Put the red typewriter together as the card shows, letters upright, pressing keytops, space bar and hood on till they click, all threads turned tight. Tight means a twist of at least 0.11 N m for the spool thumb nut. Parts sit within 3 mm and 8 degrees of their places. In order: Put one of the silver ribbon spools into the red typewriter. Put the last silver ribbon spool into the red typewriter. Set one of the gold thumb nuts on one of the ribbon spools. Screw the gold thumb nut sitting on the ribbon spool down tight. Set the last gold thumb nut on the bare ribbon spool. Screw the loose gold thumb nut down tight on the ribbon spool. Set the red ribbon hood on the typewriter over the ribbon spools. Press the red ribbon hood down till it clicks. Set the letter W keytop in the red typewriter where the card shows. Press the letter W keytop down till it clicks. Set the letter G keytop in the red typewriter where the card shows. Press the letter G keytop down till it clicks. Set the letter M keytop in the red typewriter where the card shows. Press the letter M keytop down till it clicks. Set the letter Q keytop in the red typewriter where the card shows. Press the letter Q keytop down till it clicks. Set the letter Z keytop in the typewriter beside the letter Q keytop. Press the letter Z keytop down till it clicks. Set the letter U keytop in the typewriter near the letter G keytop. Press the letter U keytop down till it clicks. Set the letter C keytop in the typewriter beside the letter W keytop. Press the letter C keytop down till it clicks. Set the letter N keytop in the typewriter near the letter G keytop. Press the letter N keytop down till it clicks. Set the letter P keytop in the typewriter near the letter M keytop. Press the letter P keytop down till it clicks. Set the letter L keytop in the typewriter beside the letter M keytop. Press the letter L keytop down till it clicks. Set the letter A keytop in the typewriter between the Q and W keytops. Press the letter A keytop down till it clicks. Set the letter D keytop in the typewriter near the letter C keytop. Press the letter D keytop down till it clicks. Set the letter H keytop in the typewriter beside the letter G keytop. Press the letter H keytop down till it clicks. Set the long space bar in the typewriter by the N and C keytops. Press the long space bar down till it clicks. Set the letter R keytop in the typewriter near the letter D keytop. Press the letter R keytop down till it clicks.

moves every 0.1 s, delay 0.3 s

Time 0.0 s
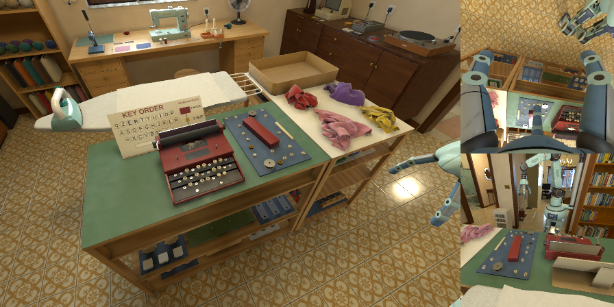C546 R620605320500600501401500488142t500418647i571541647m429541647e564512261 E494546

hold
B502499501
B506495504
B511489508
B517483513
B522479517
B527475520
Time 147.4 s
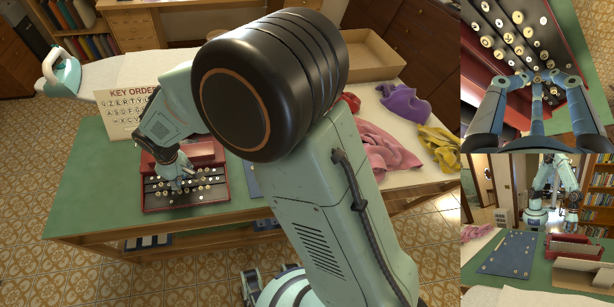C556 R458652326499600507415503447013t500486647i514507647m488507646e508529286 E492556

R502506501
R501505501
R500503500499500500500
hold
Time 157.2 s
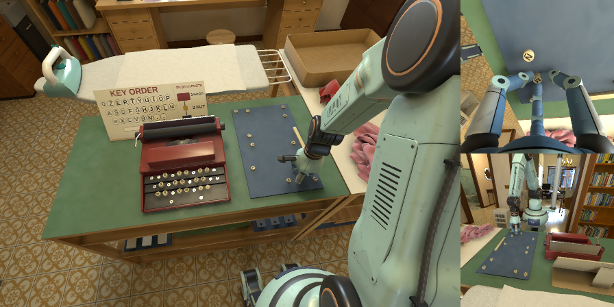C556 R563665337500600500546500589013t500486646i513507646m488507647e556525298 E492556

R478473499501488500500
R471479498500487500500
R466486498500487500500
R463491498501488500500
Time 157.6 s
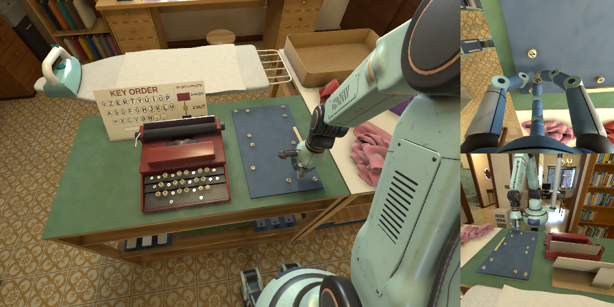C556 R558653337499600501535499594013t500486646i513507646m488507647e553517288 E492556

R462495498501488500500
R462498497501488500500
R462500497501487500500
R462500497501487501500
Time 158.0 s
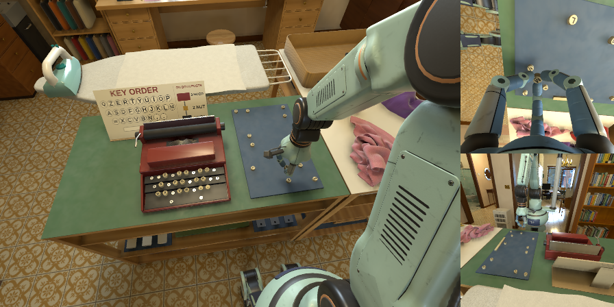C556 R543648336500600503516497599013t500486646i513507646m488507647e547515283 E492556

R462500498501488501500
R462500498501488500500
R463500498500488500500
R462500497500487500500
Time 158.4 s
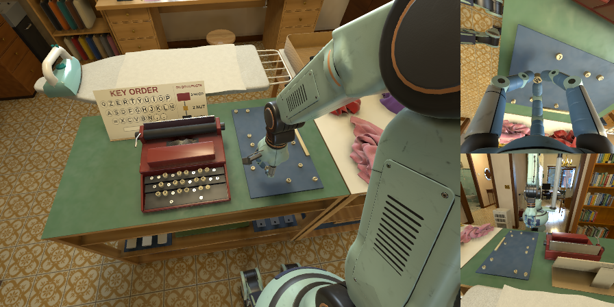C556 R526647334500600504497496600013t500486646i513507646m488507647e541515282 E492556

R462500497501488500500
R462500497501488500500
R462501498501488500500
R464502498501488500500
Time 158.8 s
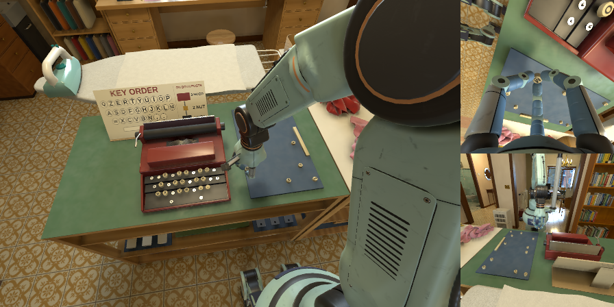C556 R509647333500600505478495597013t500486646i513507646m488507647e534517283 E492556

R471504498501490501500
R479507498501492501500
R489509499500495500500
R497508500500497500500
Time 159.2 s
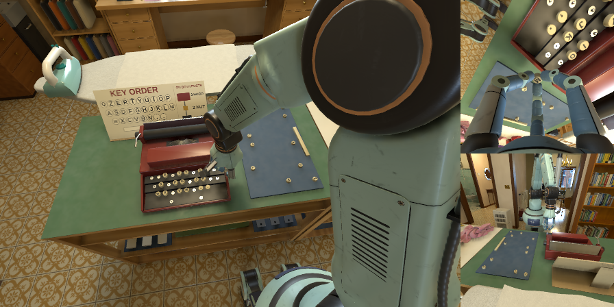C556 R493648332500600506461494592013t500486646i513507646m488507647e528519284 E492556

hold
R501501500
hold
hold
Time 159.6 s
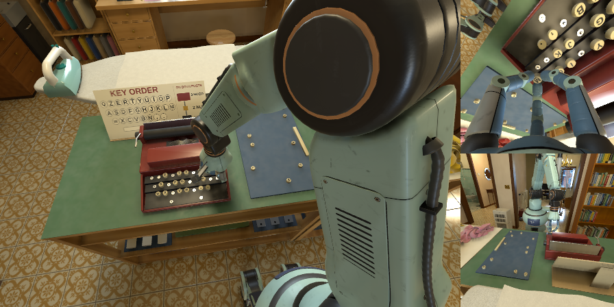C556 R489651331499600507454493589013t500486646i513507646m488507647e525521286 E492556

R499506500500501500500
R498511499500502500500
R498512499500502500500
R498509500
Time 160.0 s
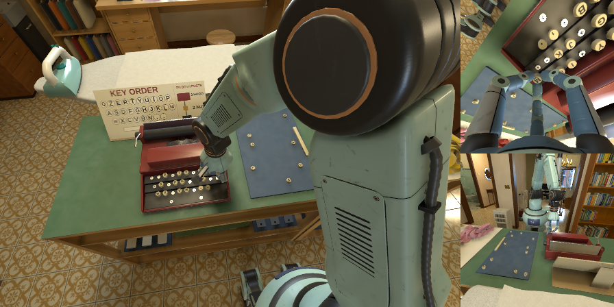C556 R489652332499600507455493589013t500486646i513507646m488507647e524522286 E492556

R499507500500501500500
R499504500
R500502500
hold
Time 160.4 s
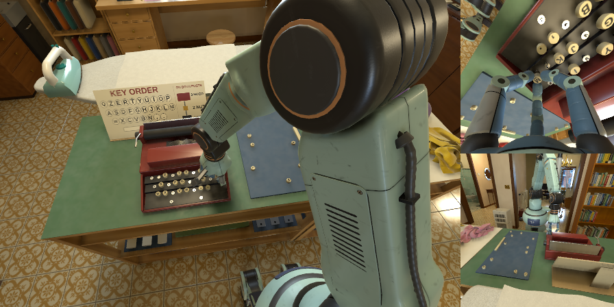C556 R488657331499600507457493590013t500486646i513507646m488507647e522524289 E492556

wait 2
R500500500500501500500t500501500i499499500
Rt500499500i499500500m501500500
Rt500498500i502501500m498501500
R500499500t500497500i502502500m497502500
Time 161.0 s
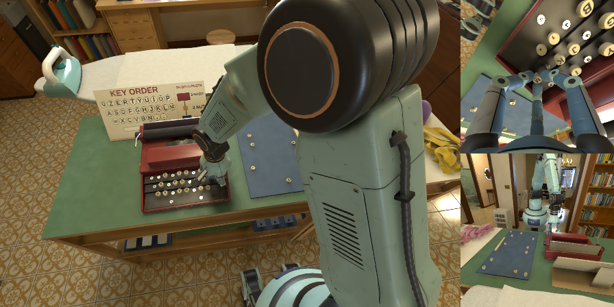C556 R488657331499600507457493590013t500486646i513507646m488507647e522524289 E492556

R500496500500501500500
R499494500500502501500t500499500i501501500m498501500
R499494500500504501500
R500495500500504500500
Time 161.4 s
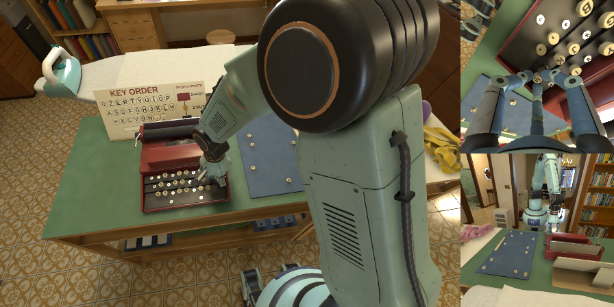C556 R488657331499600507458493591018t500483647i515509647m486509647e523524288 E492556

R500497500500504500500
R500498499500503500500
R500499499500502500500
R500500500
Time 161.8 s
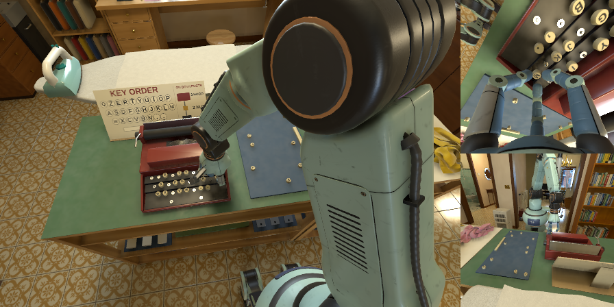C556 R488654331499600507463493593019t500482647i515509647m485509647e523523287 E492556

hold
hold
R500501500498502500500t500505500i496497500m505497500
R500501501497504500500
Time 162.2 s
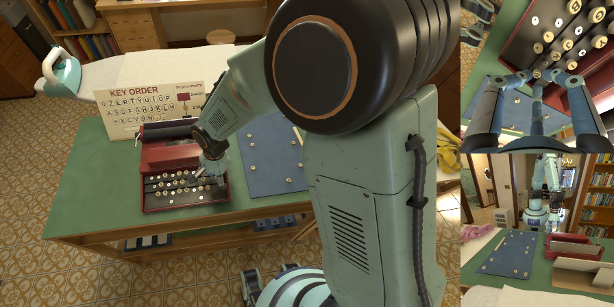C556 R488654331499600507466493594020t500482647i515509647m484509647e523523287 E492556

R500501501497504500500t500503500i498498500m502498500
R500502501497504500500t500508496i490494494m510494494
R500502501497504499500t500501499i499499499m502499499
R500502501497504499500t500506497i492496496m508495496
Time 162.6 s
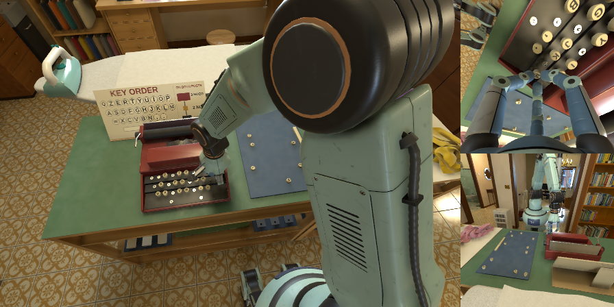C556 R488654331499600504470496595011t500487647i512507647m488507647e523523288 E492556

R500502500498503500500t500509496i488493493m512493493
Rt500513493i484491489m516491489
R500502500t500508496i489494493m511494493
R500502500t500495503i504503503m495503503
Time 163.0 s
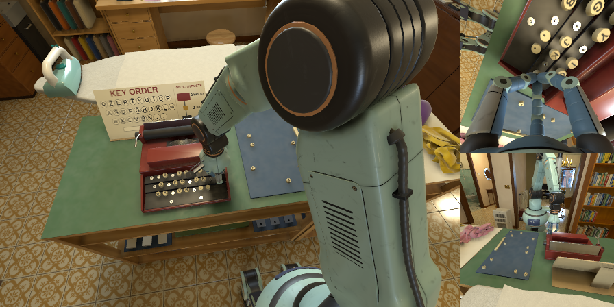C556 R488655331500600500475500597000t500492644i506503644m494503644e523525290 E492556

Ri505503503
Rt500496502
Rm497502501
Ri501501501m498501501
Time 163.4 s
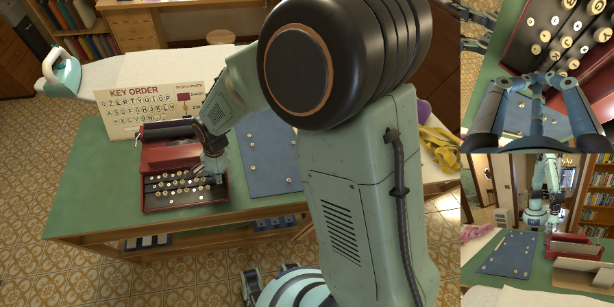C556 R488656331500600500475500597003t500489646i508504645m492504645e522525290 E492556

hold
hold
R500501500
Rm501500500
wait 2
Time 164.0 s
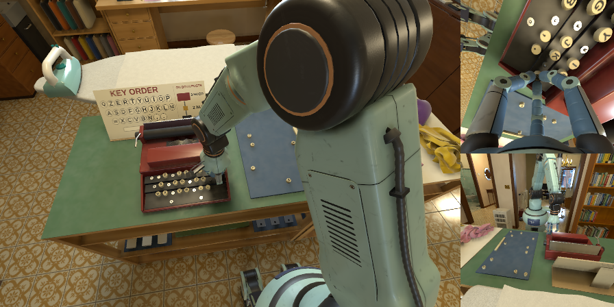C556 R488656331500600500475500597009t500488647i511506647m489506647e522525290 E492556

hold
hold
R500501500
hold
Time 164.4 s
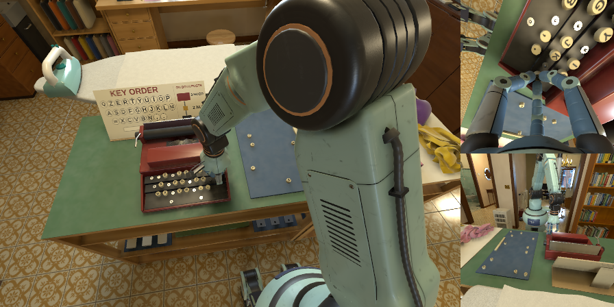C556 R488656331500600500475500597008t500488647i511506647m489506647e522525290 E492556

hold
R500500500500504500500
R500500500500507500500
R500500500500508500500i499500500
R500500500500508500500
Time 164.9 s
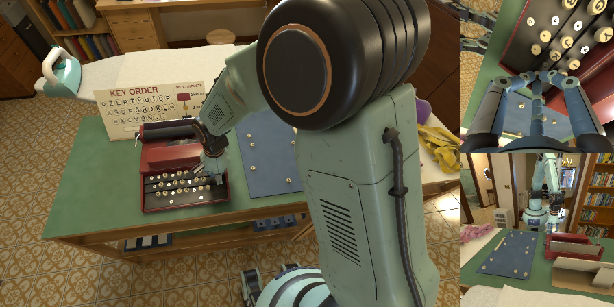C556 R488656331500600500476500597008t500488647i511506647m490506647e522525290 E492556

R500501500500509500500
R500500500500508500500m500500499
R500498500500505500500i499500499
R500496500
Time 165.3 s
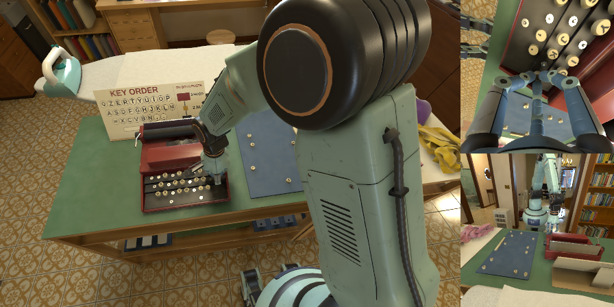C556 R488656331500600500488500599008t500488647i511506647m490506647e522525290 E492556

R500494500500499500500
R500493500500497500500i501500501m500500501
R500493500500494500500i501500501
R500494500500492500500
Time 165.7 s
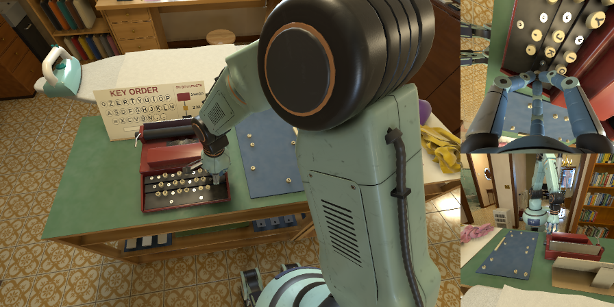C556 R488655331500600500494500600007t500488647i509506646m490506646e523524290 E492556

R500496500500494500500
hold
hold
hold
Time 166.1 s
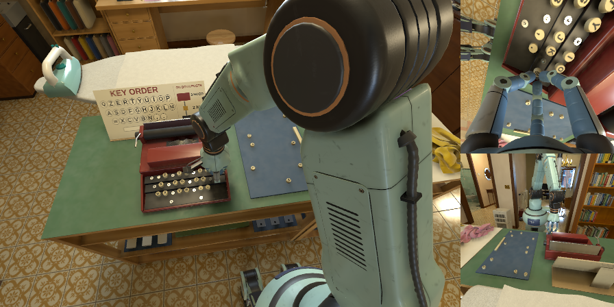C556 R488652331500600500486500599008t500488647i511506647m490506647e524523288 E492556

R500503501504500500500t500505500i495497500m505497500
R500505501508500501500
R500505501509500501500t500505500i495497500m505497500
R499505501509500501500t500502500i498499499m502499499
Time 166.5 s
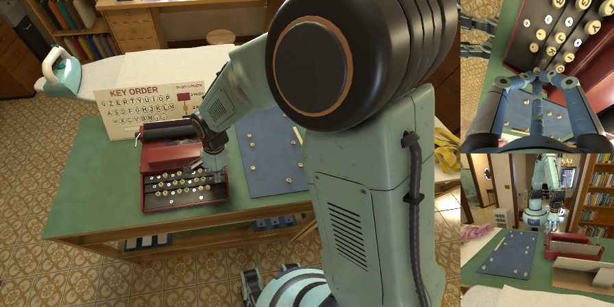C556 R488653332500600502485498599006t500489647i510505647m490506647e524523288 E492556

R499506500t500505497i493496496m506496496
R499507499t500505497m507496496
R500508500
R500510500t500505498i492495496m508495496
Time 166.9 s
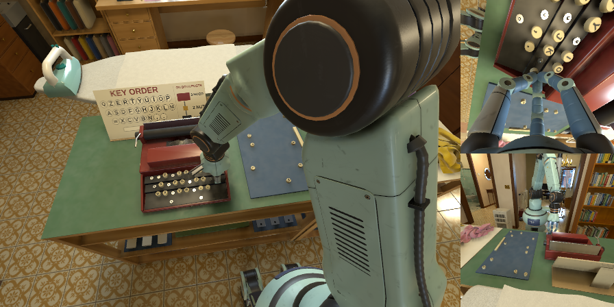C556 R488655332498599513485486598000t500492647i507504647m493504647e523522287 E492556

R500513499500500500500t500509496i487492492m513492492
R500515499t500511495i484490490m516490490
Rt500510495
R500514501
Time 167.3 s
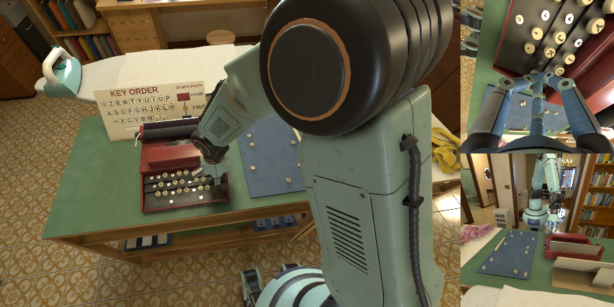C556 R488656333498599514485486598000t500494645i506504647m494505647e522523288 E492556

hold
hold
R500509501t500507496i487491491m512491492
R502503501t500498499i496497495m503496496
R511496503499498500500t500489501i507503499m492503500
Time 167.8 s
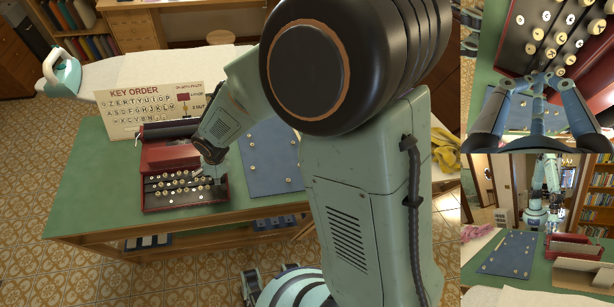C556 R488656332498599514485485598000t500495645i506505647m494505646e522523288 E492556

R525489506498495499500t500486502i511506500m488506501
R542489509498493499500m490506501
R554495512498492499500
R559499513497491498500t500498500
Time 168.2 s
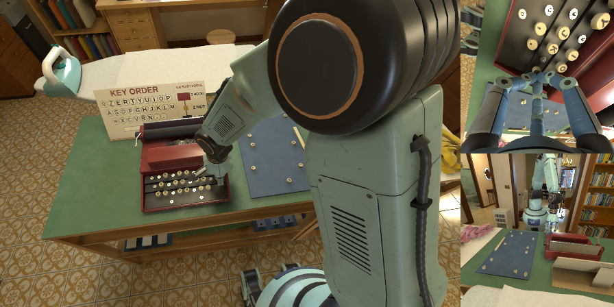C556 R493654333498599513481487597011t500485646i511506646m489507646e526521286 E492556

R560500514497490498500
R561500513497490498500
R562500513497490498500
R561500514497490498500
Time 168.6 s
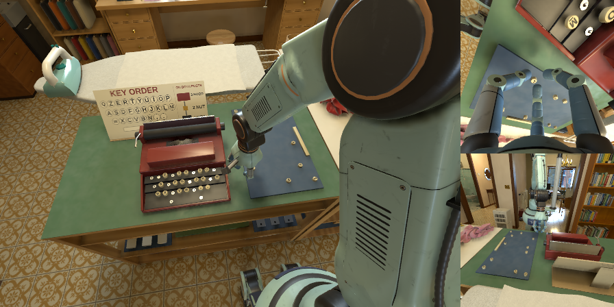C556 R518653339498600509468491594024t500480647i517510647m483510646e538519288 E492556

R561500514497490498500
R560501513498491498500
R557503512498491498500
R545510510497492499500
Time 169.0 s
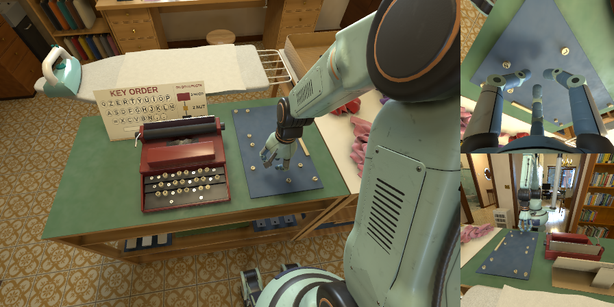C556 R545652345498600504454496589024t500480647i517510647m483510646e548520291 E492556

R530517508498494499500
R515518504499496499500
R505514501
R500507500500499499500
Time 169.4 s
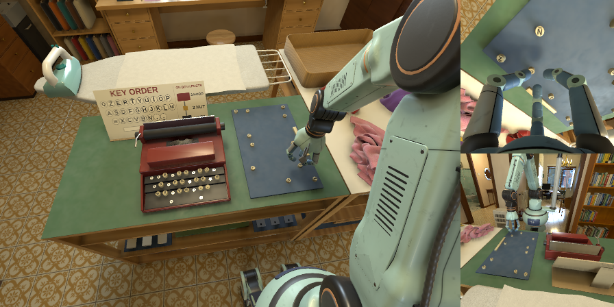C556 R564657350499600500444499583024t500480647i517510647m483510646e557525298 E492556

R500502500
hold
hold
R500506500500501500500
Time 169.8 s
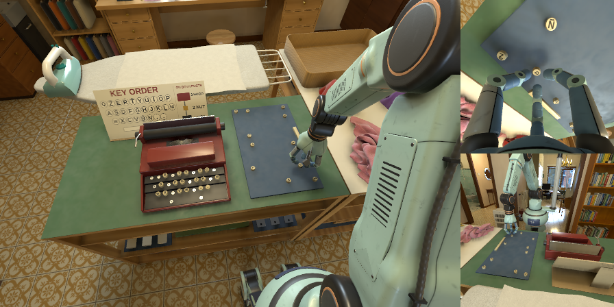C556 R566660350500600500442500581024t500480647i517510647m483510646e558527300 E492556

R500511500500502500500
R500511500500502500500
R501509500
R501508500500501500500
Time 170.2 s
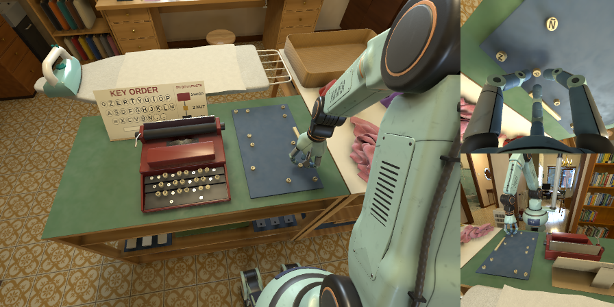C556 R566663350500600500443500582024t500480647i517510647m483510646e558528302 E492556

R500507500
hold
hold
hold
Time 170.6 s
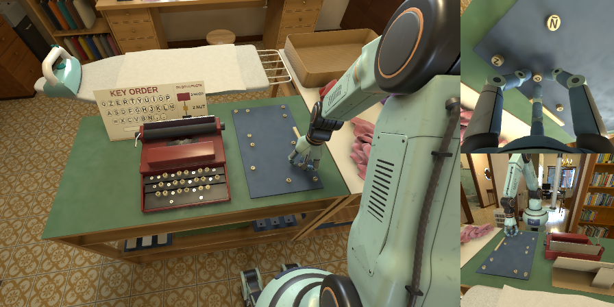C556 R566666350500600500444500583024t500480647i517510647m483510646e558530304 E492556

Rt500506500i495497500m504498500
hold
Rt500506500i495497500m504497500
R500500500500501500500t500506500i495497500m504497500
Rt500502500i495497500m500499500
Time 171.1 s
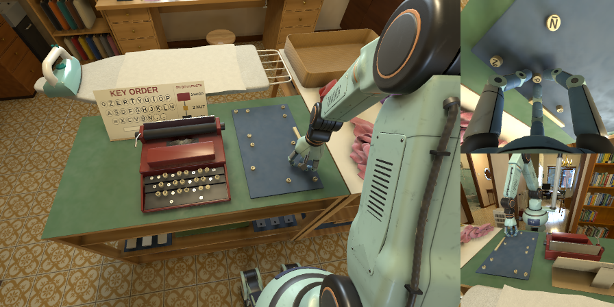C556 R566667350500600500444500583017t500484647i514508647m485509646e558531304 E492556

Rt500502498i497498498m502499498
Rm502499498
Ri498499498
Rt500502499
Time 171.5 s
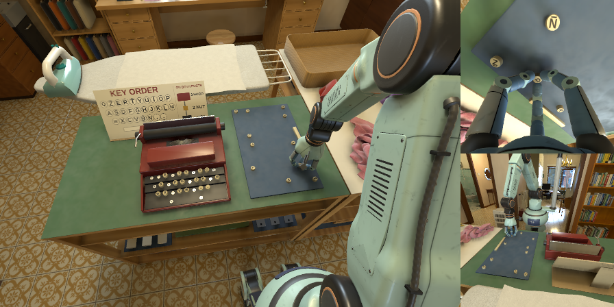C556 R566666350500600500445500584013t500486647i512507648m486508647e558530304 E492556

hold
hold
R500497500
R500492500
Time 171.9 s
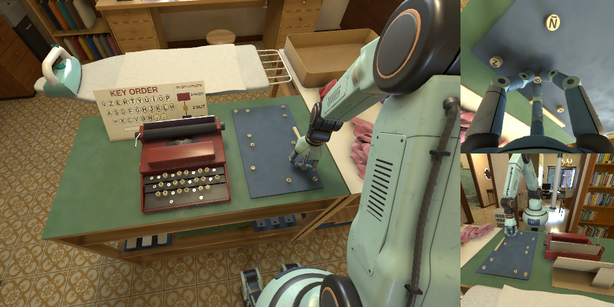C556 R566667350500600500445500584013t500486646i512507647m486508646e558531304 E492556

R500485500
R498479499501501500500
R493473497501502500500
R486470494501503500500
